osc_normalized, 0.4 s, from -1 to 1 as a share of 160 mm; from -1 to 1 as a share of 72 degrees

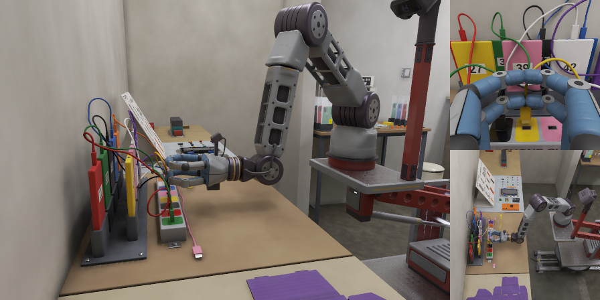R 979 240 107, 100 0 5, 0 -100 1, 0, tips 18 -6 131, 18 5 132, -18 8 129, -18 -8 129. Base. Camera 1009 977 310, -23 -95 -21, -97 23 0

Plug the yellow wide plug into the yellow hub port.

[0.003, -0.005, -0.023, 0.000, 0.000, 0.000, 1.00, 0.000, 0.000, 0.000, 0.000, 0.000, 0.000, 0.000, 0.000, 0.000, 0.000, 0.000, 0.000, 0.000, 0.000, 0.000]
